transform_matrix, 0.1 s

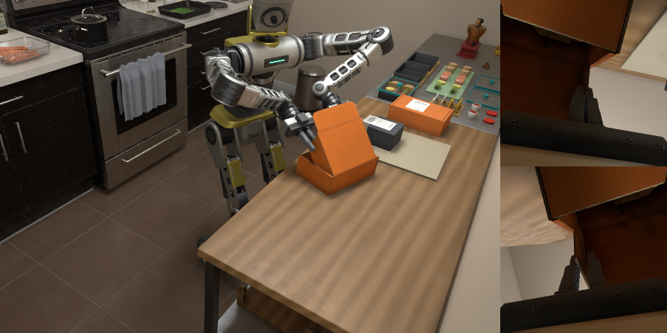R 458 -104 981, 92 -2 -39, 4 100 4, 14. L 457 105 982, 92 3 -39, -6 100 -5, 2. Base. Camera 1255 -1028 1684, -64 53 -56, 60 80 7
right matrix: -0.385 0.044 0.922 0.458 0.058 0.998 -0.023 -0.104 -0.921 0.044 -0.387 0.981; gripper: 0.014
left matrix: -0.385 -0.056 0.921 0.457 -0.066 0.997 0.033 0.105 -0.921 -0.048 -0.388 0.982; gripper: 0.002
base: 0.000 0.000 0.000

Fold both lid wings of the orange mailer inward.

right matrix: -0.490 0.040 0.871 0.447 0.057 0.998 -0.014 -0.104 -0.870 0.043 -0.491 0.992
left matrix: -0.388 -0.054 0.920 0.457 -0.066 0.997 0.030 0.104 -0.919 -0.049 -0.390 0.981; gripper: 0.000
